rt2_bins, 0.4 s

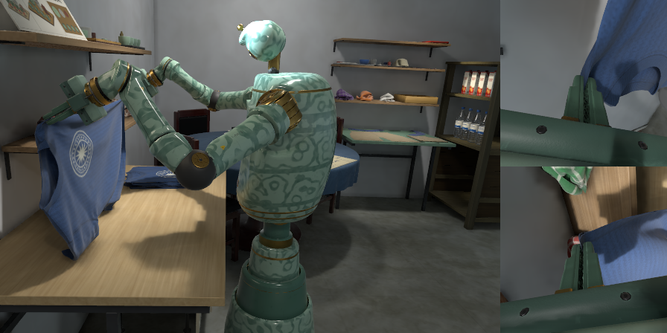R 607 -282 1246, 82 2 -57, -57 0 -82, 2. L 621 334 1245, 87 0 -50, -50 -2 -87, 3. Base. Camera 173 1282 1397, -5 -96 -26, -100 4 5

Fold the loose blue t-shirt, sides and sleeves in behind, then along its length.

0 128 128 128 128 128 128 255 128 128 128 128 128 128 254 128 128 128
